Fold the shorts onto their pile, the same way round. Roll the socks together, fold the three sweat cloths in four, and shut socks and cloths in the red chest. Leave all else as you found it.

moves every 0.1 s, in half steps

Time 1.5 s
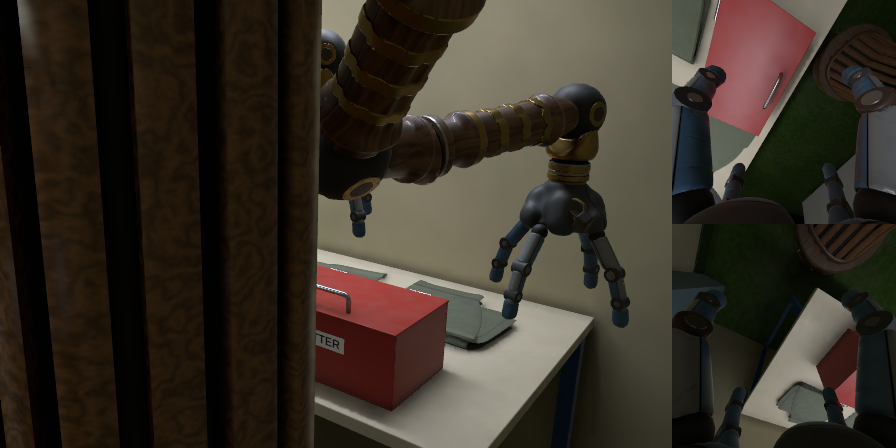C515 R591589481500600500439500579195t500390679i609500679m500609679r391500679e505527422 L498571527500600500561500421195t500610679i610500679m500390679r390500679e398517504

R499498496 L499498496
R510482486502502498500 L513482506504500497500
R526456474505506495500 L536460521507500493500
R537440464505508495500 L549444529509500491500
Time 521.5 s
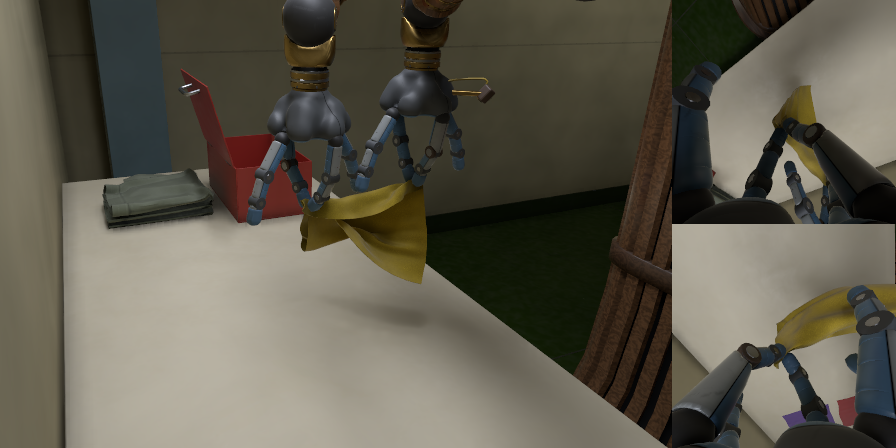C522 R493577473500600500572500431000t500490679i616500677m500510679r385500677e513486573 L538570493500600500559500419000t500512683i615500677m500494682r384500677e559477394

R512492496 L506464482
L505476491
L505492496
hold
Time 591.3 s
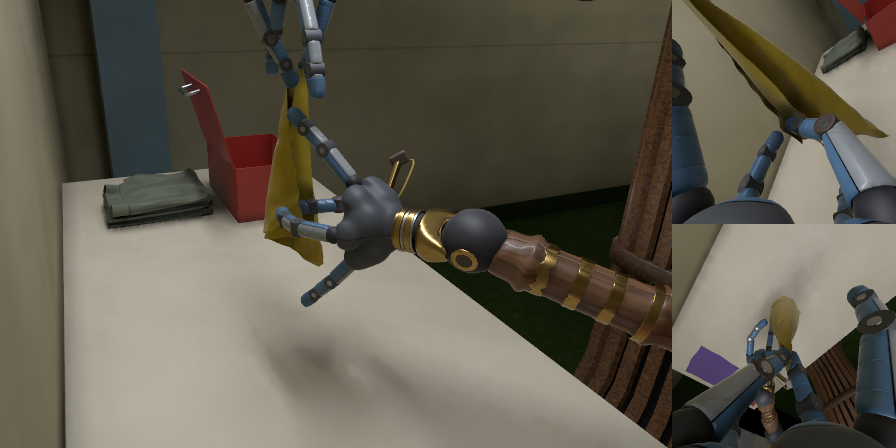C522 R486526465501600500593500536000t500499679i616500677m503513685r384500677e512466566 L487575453414508551551500586009t500516679i646500657m500486679r354500657e644585379

Lt500495500m500505500
Lt500495500m500505500
Lt500495500m500506501
Lt500495500m500507501
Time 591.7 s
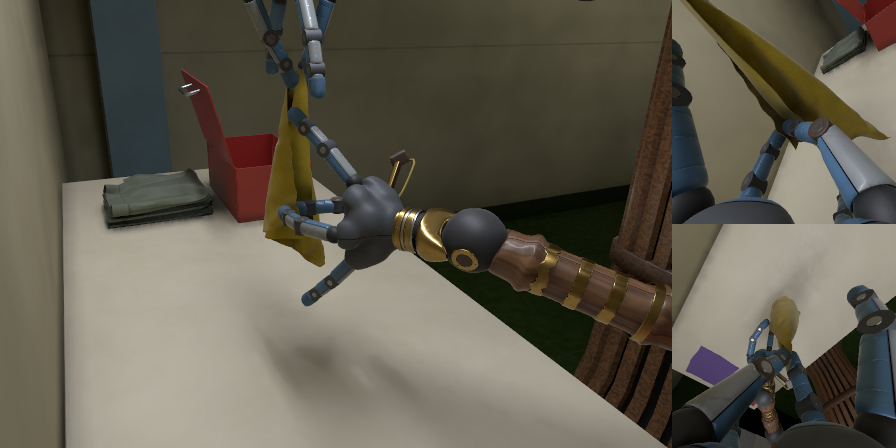C522 R486526465501600500593500536000t500499679i616500677m503513685r384500677e512466566 L487575453414508551551500586000t500511679i646500657m500491680r354500657e644585379

L503498500t500494500m500508500
Lt500493499
Lt500491497i499500501m500511495
Lt500484490i495500505m500525486r505500505
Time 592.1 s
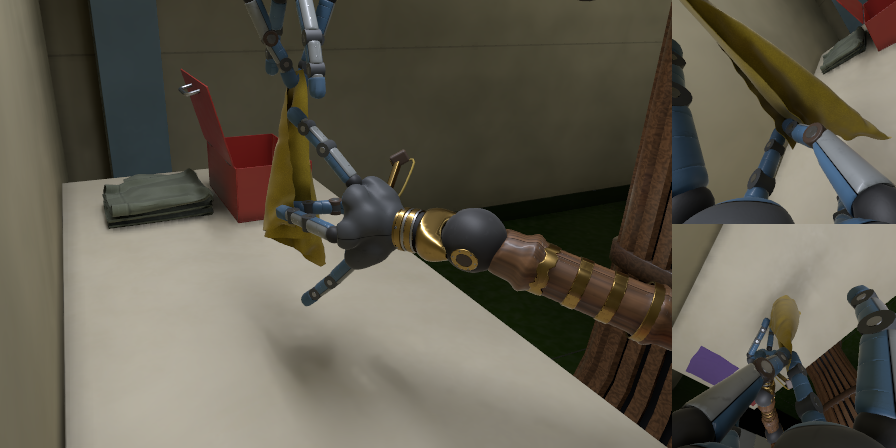C522 R486526465501600500593500536000t500499679i616500677m503513685r384500677e512466566 L487575453414508551551500586000t500510682i646500657m500491683r354500657e644585379

Lt500476484i493500506m500537477r507500506
Lt500473482i492500506m500541473r508500506
Lt500472482i492500506r508500506
Li492500506r508500506
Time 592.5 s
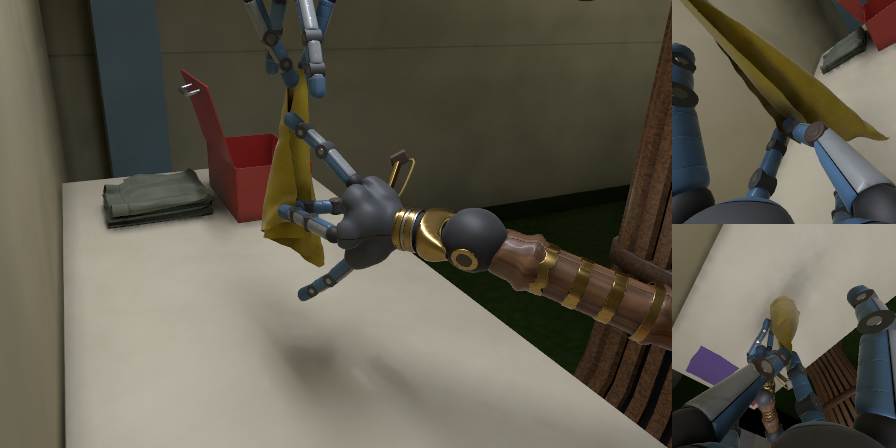C522 R486526465501600500593500536000t500499679i616500677m503513685r384500677e512466566 L487575453414508551551500586000t500511682i637500664m500494682r363500664e644585379

Li492500505r508500505
Li492500505r508500505
Li492500505r508500505
Li492500505r508500505
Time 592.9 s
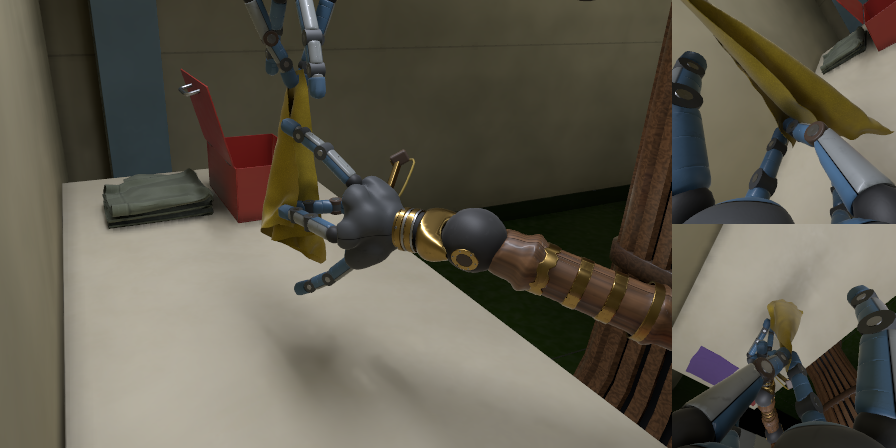C522 R486526465501600500593500536000t500499679i616500677m503513685r384500677e512466566 L487575453414508551551500586000t500511682i628500670m500494682r372500670e644585379

Li492500505r508500505
Li492500504r508500504
Lr506500503
Li496500502r504500502
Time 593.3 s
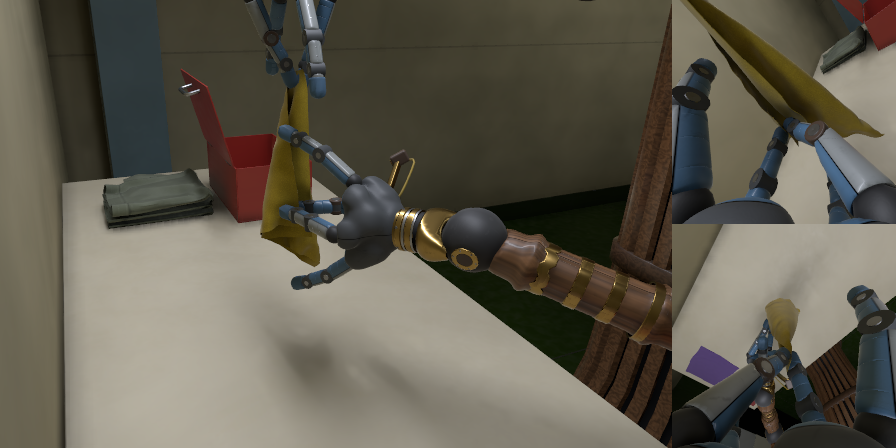C522 R486526465501600500593500536000t500499679i616500677m503513685r384500677e512466566 L487575453414508551551500586000t500513682i619500676m500496681r381500676e644585379

Li496500501r504500501
Li497500501
L504498499
hold
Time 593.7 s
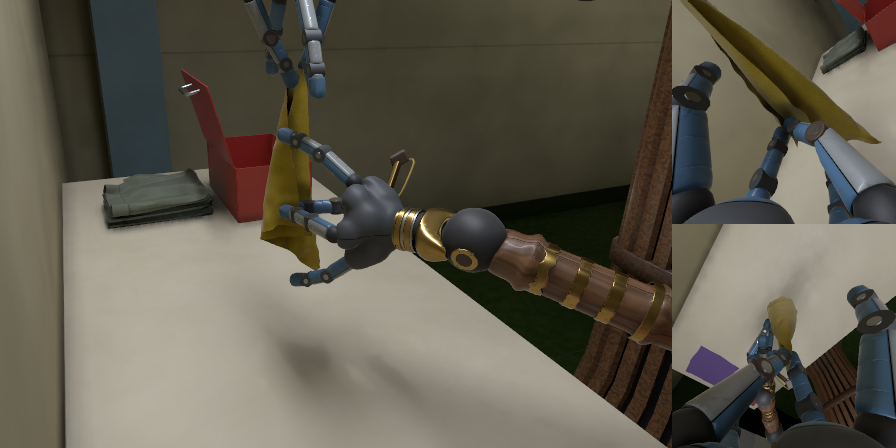C522 R486526465501600500593500536000t500499679i616500677m503513685r384500677e512466566 L487575453414508551551500586000t500513682i615500677m500496681r385500677e644585379

hold
hold
hold
hold
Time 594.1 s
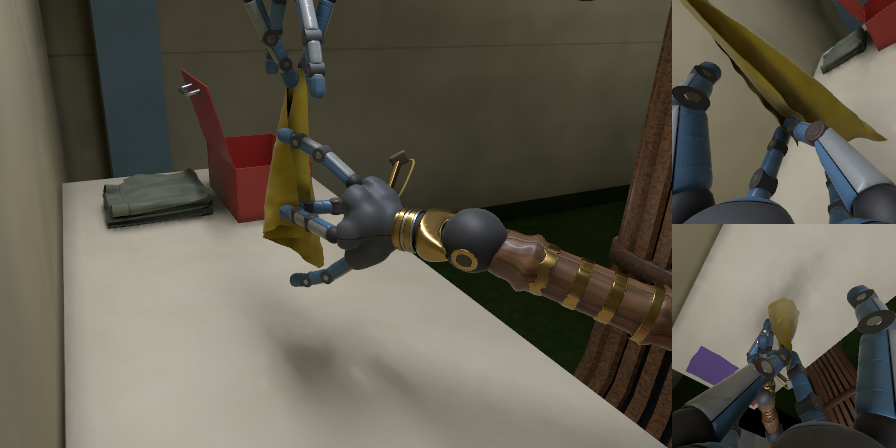C522 R486526465501600500593500536000t500499679i616500677m503513685r384500677e512466566 L487575453414508551551500586000t500513682i615500677m500496681r385500677e644585379

Lt500470481
hold
hold
hold
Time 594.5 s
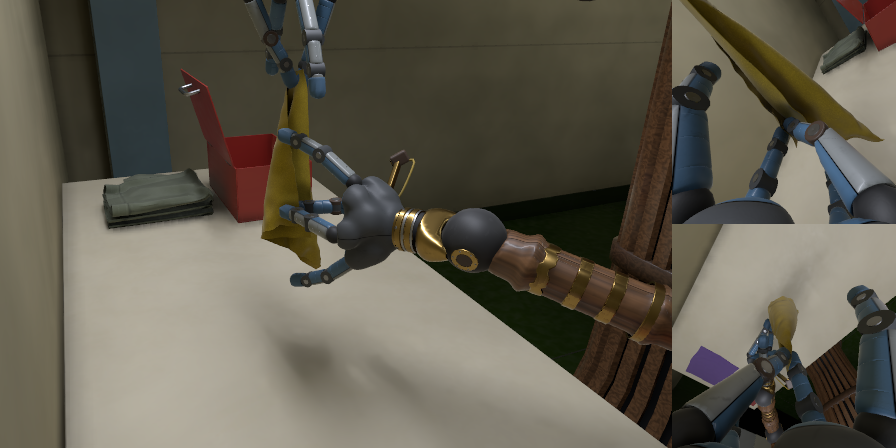C522 R486526465501600500593500536000t500499679i616500677m503513685r384500677e512466566 L487575453414508551551500586000t500513682i615500677m500496681r385500677e644585379

hold
hold
hold
hold
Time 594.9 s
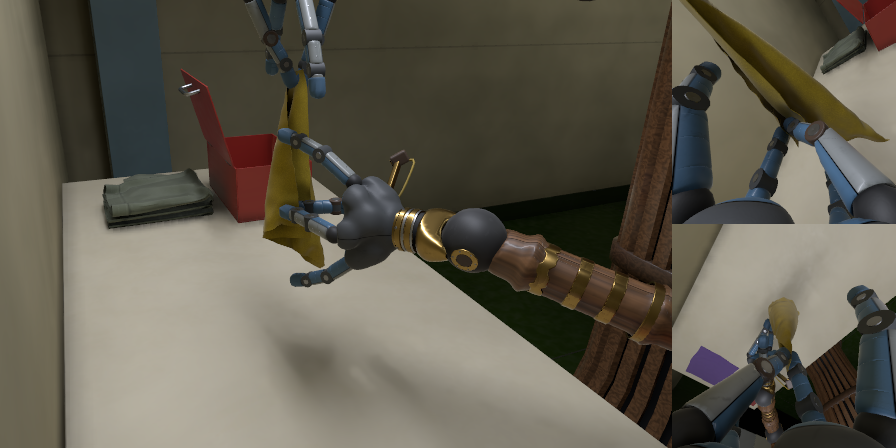C522 R486526465501600500593500536000t500499679i616500677m503513685r384500677e512466566 L487575453414508551551500586000t500513682i615500677m500496681r385500677e644585379

hold
hold
hold
hold
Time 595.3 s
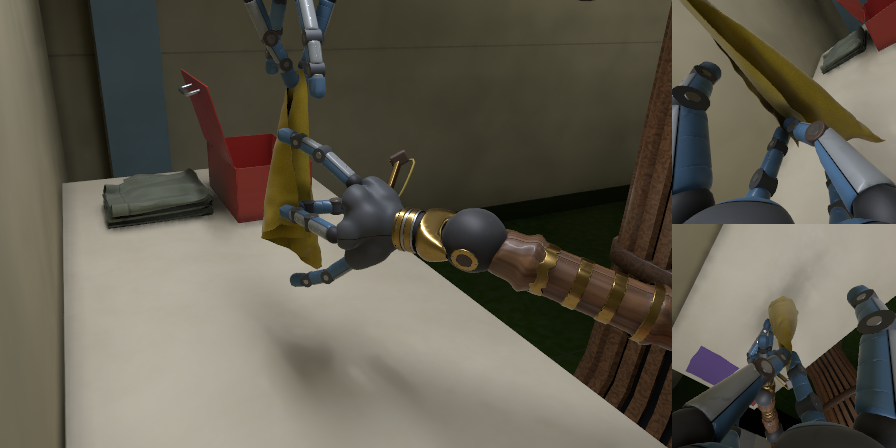C522 R486526465501600500593500536000t500499679i616500677m503513685r384500677e512466566 L487575453414508551551500586000t500513682i615500677m500496681r385500677e644585379

hold
hold
hold
hold
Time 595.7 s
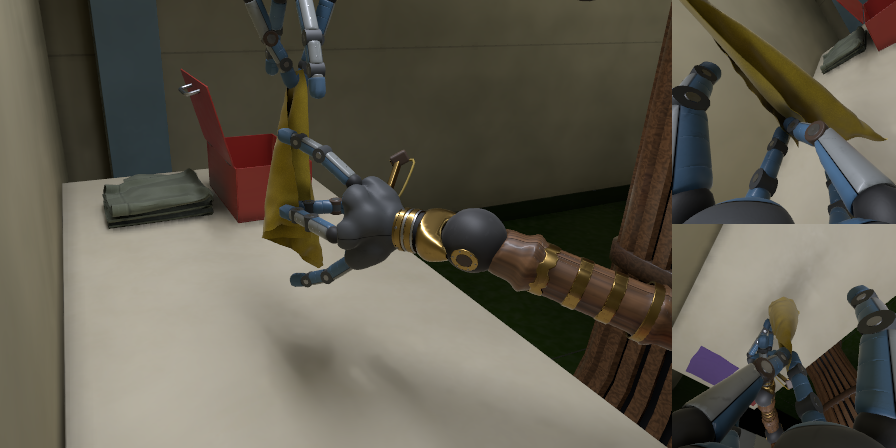C522 R486526465501600500593500536000t500499679i616500677m503513685r384500677e512466566 L487575453414508551551500586000t500513682i615500677m500496681r385500677e644585379

hold
hold
hold
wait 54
R515504496500486500500 L519492482495506497500
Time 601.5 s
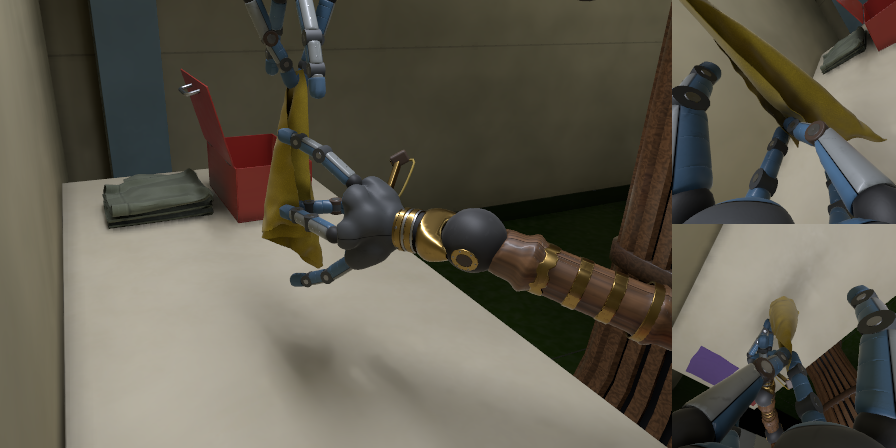C522 R486526465501600500593500536000t500499679i616500677m503513685r384500677e512466566 L487575453414508551551500586000t500513683i615500677m500496681r385500677e644585379

R523510494500474500500e498508497 L537488466488514492500
R527512492501470502500e498508497 L542486456487518487500
R528512490501468502500e498510494 L542486459486518486500e483424383
R528514493500470500500e496514495 L540486460486520486500e481416387
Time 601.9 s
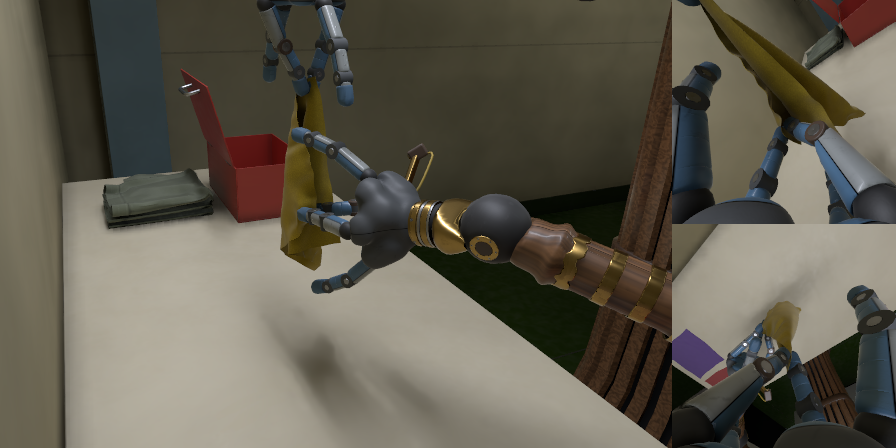C522 R491529464500600500583500555000t500499680i616500677m503513685r384500677e511468566 L495573445421520559560503580000t500513683i615500677m500497680r385500677e644574360

R527514496500472500500e498514497 L541488465487520487500e479410394
R526516497500476500500 L532492467484522490500e473400399
R523516497500482500500 L526494472482524494500t500468480e466398412
R525516496500484500500 L522496473482524494500
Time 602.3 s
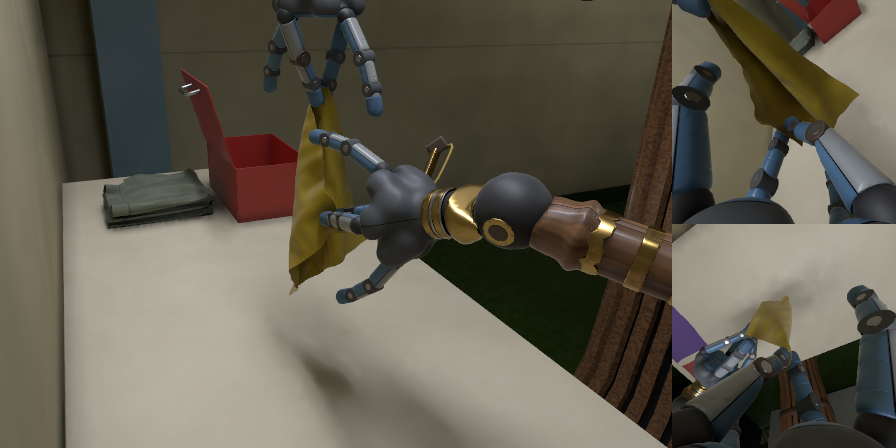C522 R496533463500600500572500570000t500499680i616500677m503513685r384500677e511470566 L503572438433532567572506569000t500514683i615500677m500498680r385500677e641556340

R525516496500486500500 L522498473482524494500
R526516497500486500500 L523496474483526495500
R526516497499486498500 L521496475482526497500
R525516496499484498500 L521498475482524497500e475452479
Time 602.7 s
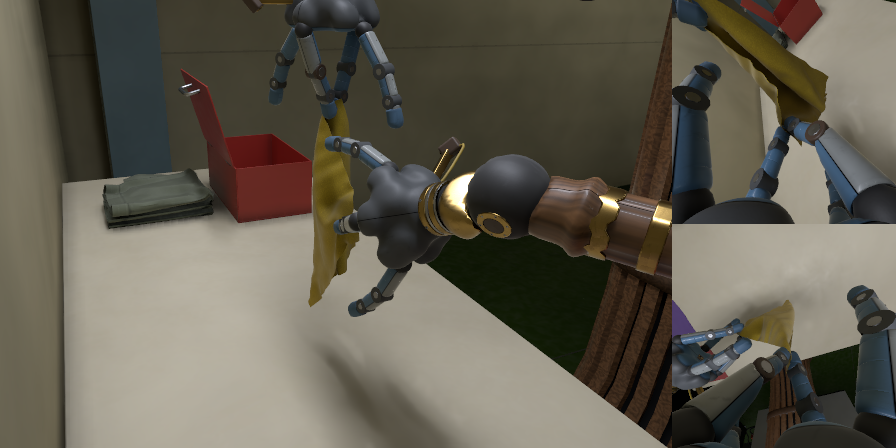C522 R501537462501600500563500577000t500499680i616500677m503512685r384500677e511473566 L507572433447544573583512554000t500514683i615500677m500498680r385500677e636542331

R523516497500484500500 L521498475483524495500
R525516496500484500500 L520498474482524494500
R526516497500486500500 L518496475483524495500
R523514497500488500500 L512494480483524498500
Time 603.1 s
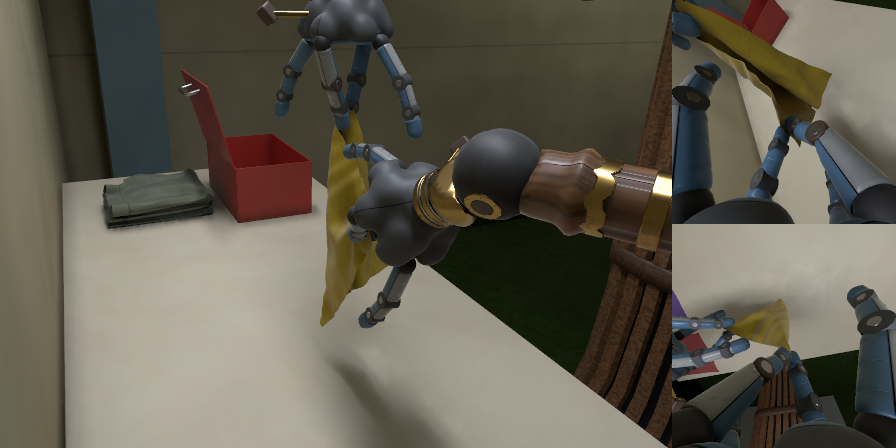C522 R506541461500600500554500584000t500499680i616500677m503512685r384500677e510476565 L512573427462555574592515537000t500515683i615500677m500499680r385500677e632533327

R522514498500490500500 L505494483486526501500
R520514499500490500500 L500494484487528503500
R519512498500490500500 L499494486487526503500
R520512497500490500500e498504494 L499494486487526503500e455466505
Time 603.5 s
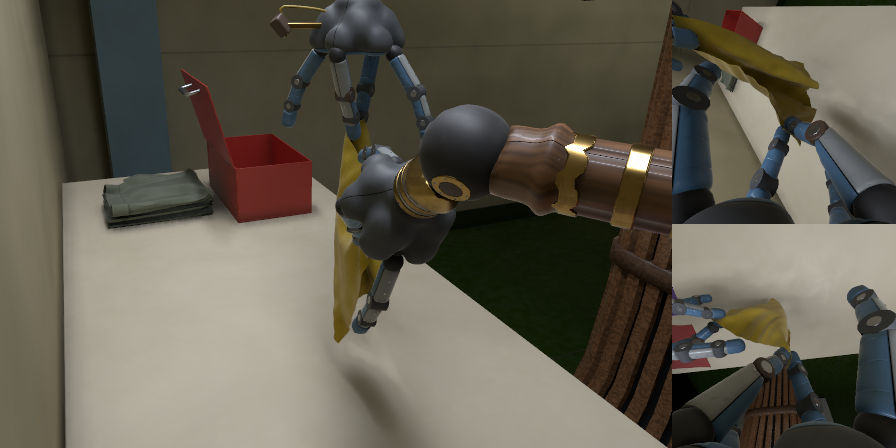C522 R510544460500600500547500588000t500499680i616500677m503512685r385500677e510478564 L513572423476562575597519516000t500515683i615500677m500499680r385500677e625528327

R523514497500490500500 L499492486487526503500e454464506
R523514497500490500500 L502492486486526501500
R520514497500490500500 L502494486486526501500
R522514498500490500500 L500494487485526504500
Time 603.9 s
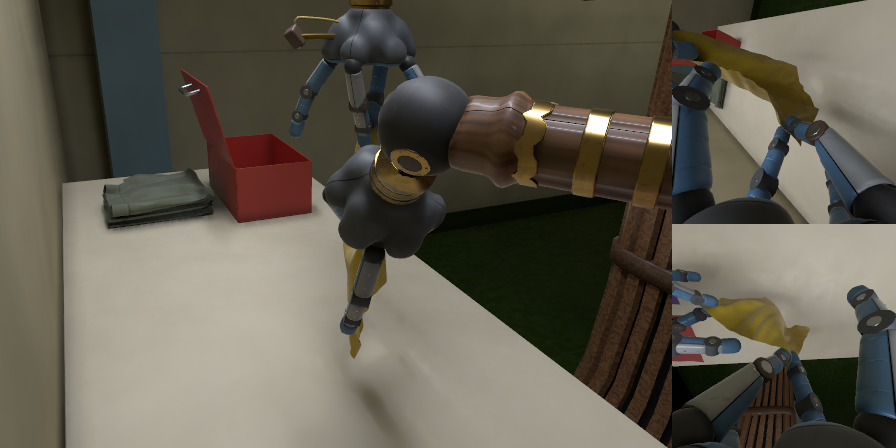C522 R514548459500600501540499592000t500499680i616500677m502513685r385500677e510479563 L513571420489569571598521494000t500515683i615500677m500499680r385500677e617520328

R522512498497490500500 L500494487485526504500
R520512497498492501500 L500494487487526503500
R519512498500492500500 L500494487487524503500
R513506497 L501496492491514502500
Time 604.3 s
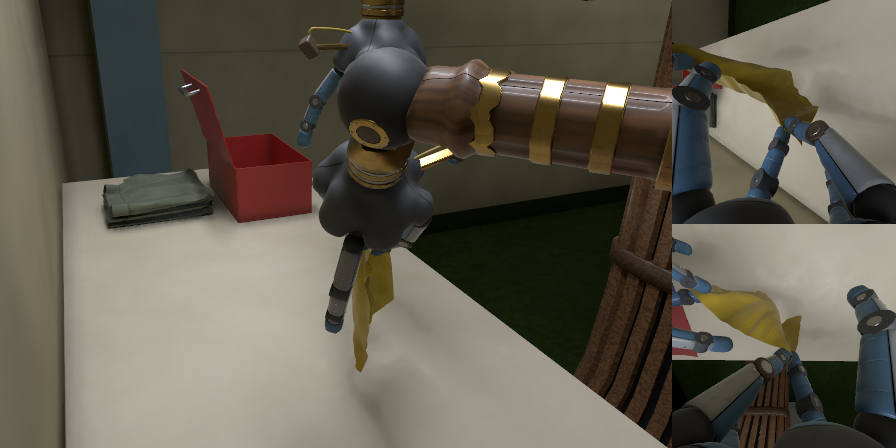C522 R518551459500600500533500594000t500499679i616500677m503513685r385500677e509482562 L513570416501576566594522473000t500515683i615500677m500499680r385500677e609515331

R506502501
hold
R503498500
hold
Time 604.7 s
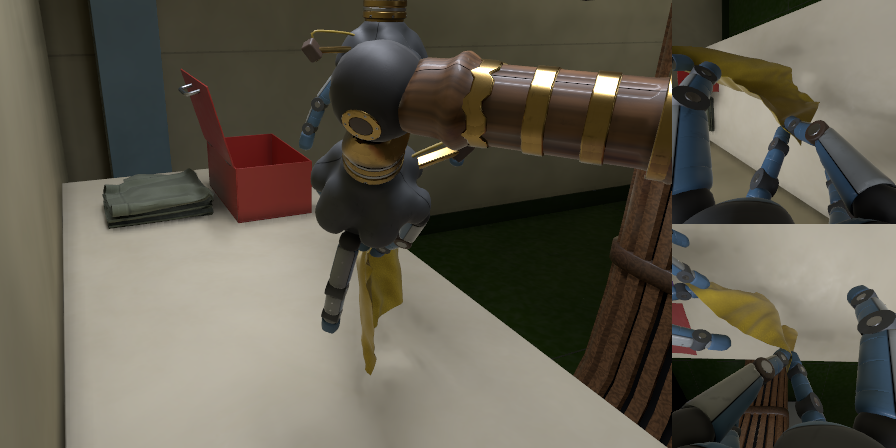C522 R519551459500600500533500595000t500499679i616500677m502513685r385500677e509482562 L513570416502577564593522471000t500515683i615500677m500499680r385500677e609514331

hold
L501500502
hold
hold
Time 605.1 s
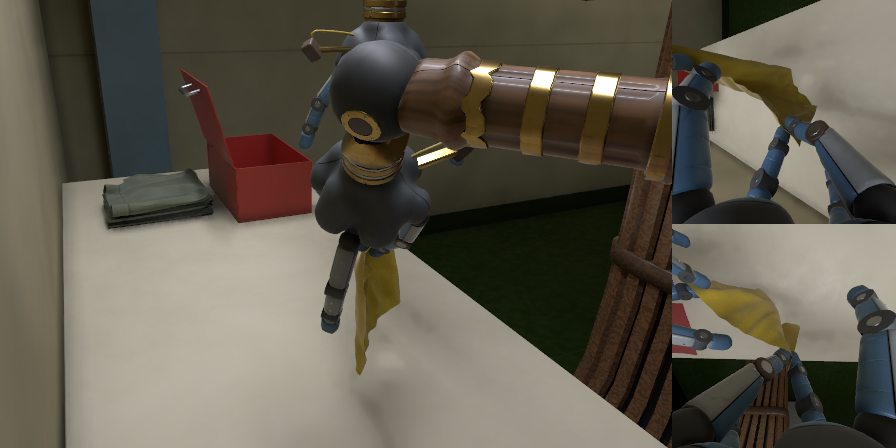C522 R519551459501600500533500595000t500499679i616500677m502513685r385500677e509482562 L513570416502577564593522471000t500515683i615500677m500499680r385500677e609514331

hold
hold
hold
hold
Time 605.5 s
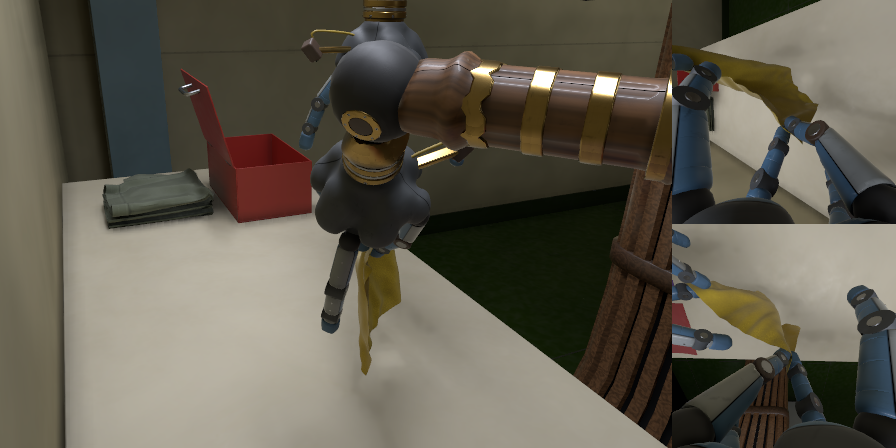C522 R519551459501600500533500595000t500499679i616500677m502513685r385500677e509482562 L513570416502577564593522471000t500515683i615500677m499499680r385500677e609514331

hold
hold
hold
hold
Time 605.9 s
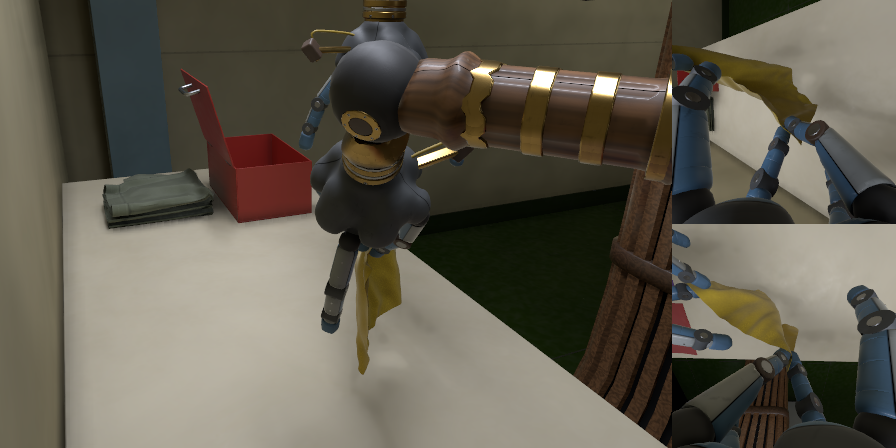C522 R519551459501600500533500595000t500499679i616500677m502513685r385500677e509482562 L513570416502577564593522471000t500515683i615500677m499499680r385500677e609514331

hold
hold
hold
hold
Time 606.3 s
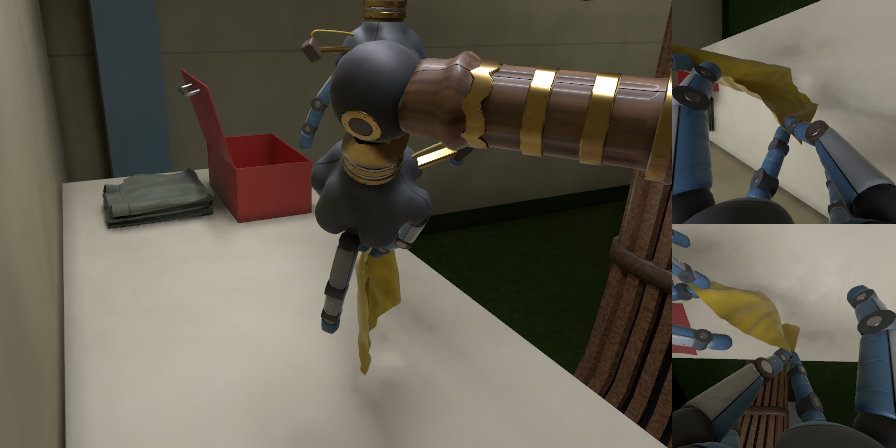C522 R519551459501600500533500595000t500499679i616500677m502513685r385500677e509482562 L513570416502577564593522471000t500515683i615500677m500499680r385500677e609514331

hold
hold
hold
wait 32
R504500502500498500500 L501498502500502500500
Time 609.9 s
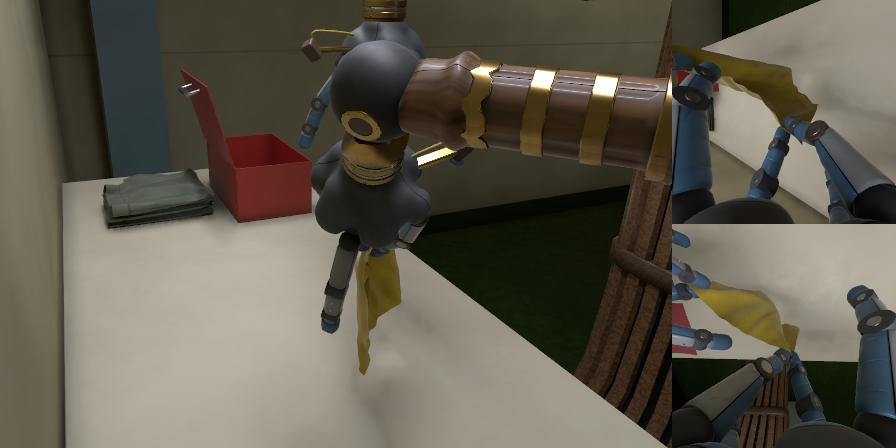C522 R519551459501600500532500595000t500499679i616500677m502513685r385500677e509482562 L513570416502577564593522471000t500515683i615500677m500499680r385500677e609514331

R511504501500496500500 L497496505496512501500
R518508501500492500500 L490494510492522503500e453476525
R522510503500490500500 L487492513491526505500
R522510503500492500500 L487492510491526505500
